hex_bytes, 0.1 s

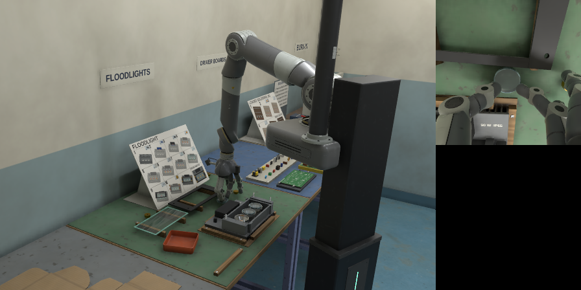R 63 792 1745, 0 100 0, 51 0 86, 25, tips 0 -24 176, 30 96 176, 0 24 178, -30 95 176. Base. Camera 830, 1 31 95, 100 -4 0

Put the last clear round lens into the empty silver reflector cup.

8027FE7AD800800800EF0800800800800800800800800800800800800800800800
